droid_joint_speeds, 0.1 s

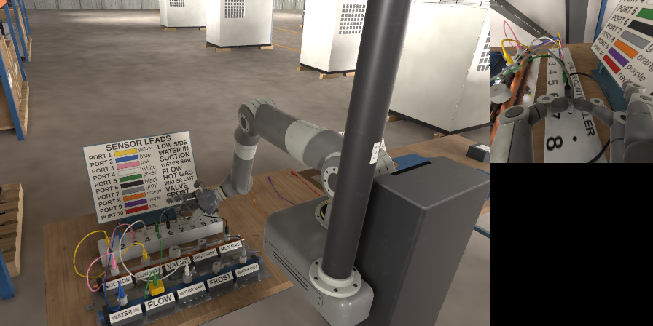R joints 0 84 -10 72 70 82 -84, 703 178 88, 21 87 -45, 97 -24 -2, 7, tips 0 -16 157, 30 99 175, 0 14 160, -30 107 171. Torso joints 982. Base. Camera -367 541 898, 76 -47 -45, -51 -86 3

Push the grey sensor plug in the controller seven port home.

[0.00, 0.01, 0.00, 0.00, 0.00, 0.00, -0.01, 1.00, 0.000, 0.000, 0.000, 0.000, 0.000, 0.000, 0.000, 0.000, 0.000, 0.000, 0.000, 0.000, 0.000, 0.000, 0.000, 0.00]
